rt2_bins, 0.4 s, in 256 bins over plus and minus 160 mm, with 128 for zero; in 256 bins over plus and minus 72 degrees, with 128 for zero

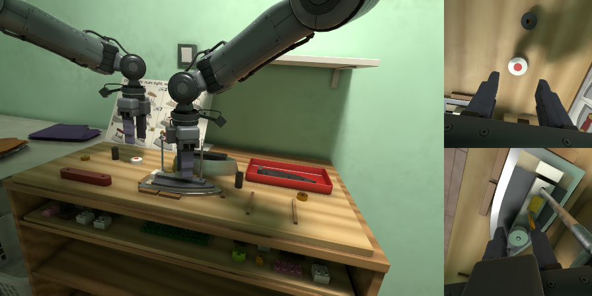R 315 -2 71, 1 0 -100, 81 58 1, 36. L 414 207 105, 0 0 -100, 100 2 0, 52. Base. Camera -204 -221 321, 92 22 -31, 25 -97 7

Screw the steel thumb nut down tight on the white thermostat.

0 129 128 128 128 128 110 255 128 128 128 128 128 128 115 128 128 128
